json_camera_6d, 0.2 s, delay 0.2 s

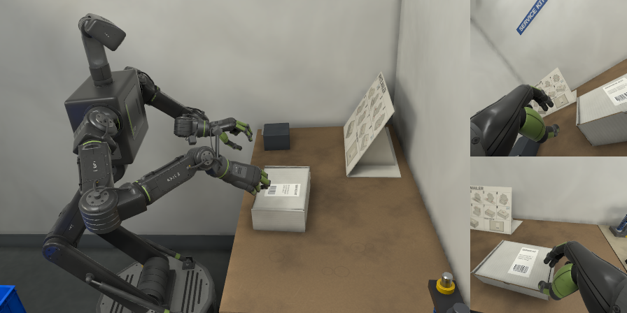R 59 82 1313, 26 43 86, 95 5 -31, 36, tips 15 21 125, 24 72 125, 6 72 125, -10 41 65, -22 40 59. L 32 -51 1544, 72 59 37, -69 66 30, 36, tips 15 -21 125, 24 -73 126, 6 -72 126, -10 -40 66, -21 -39 59. Base. Camera 884, -11 -87 -48
{"right": {"position": [0.059, 0.082, 1.313], "rotation": [0.181, -0.901, 0.395, 0.949, 0.054, -0.311], "gripper": 0.036, "thumb": [0.015, 0.021, 0.125], "index": [0.024, 0.072, 0.125], "middle": [0.006, 0.072, 0.125], "ring": [-0.010, 0.041, 0.065], "little": [-0.022, 0.040, 0.059]}, "left": {"position": [0.032, -0.051, 1.544], "rotation": [0.070, 0.473, -0.878, -0.692, 0.657, 0.299], "gripper": 0.036, "thumb": [0.015, -0.021, 0.125], "index": [0.024, -0.073, 0.126], "middle": [0.006, -0.072, 0.126], "ring": [-0.010, -0.040, 0.066], "little": [-0.021, -0.039, 0.059]}, "base": [0.000, 0.000, 0.000]}

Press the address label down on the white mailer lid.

{"right": {"position": [0.037, 0.093, 1.273], "rotation": [0.180, -0.901, 0.395, 0.950, 0.055, -0.308], "gripper": 0.035, "thumb": [0.014, 0.021, 0.124], "index": [0.024, 0.072, 0.125], "middle": [0.006, 0.072, 0.125], "ring": [-0.010, 0.040, 0.066], "little": [-0.022, 0.039, 0.059]}, "left": {"position": [0.031, -0.051, 1.544], "rotation": [0.070, 0.473, -0.878, -0.692, 0.657, 0.299], "gripper": 0.036, "thumb": [0.015, -0.021, 0.125], "index": [0.024, -0.073, 0.126], "middle": [0.006, -0.072, 0.125], "ring": [-0.010, -0.040, 0.066], "little": [-0.022, -0.039, 0.059]}, "base": [0.000, 0.000, 0.000]}
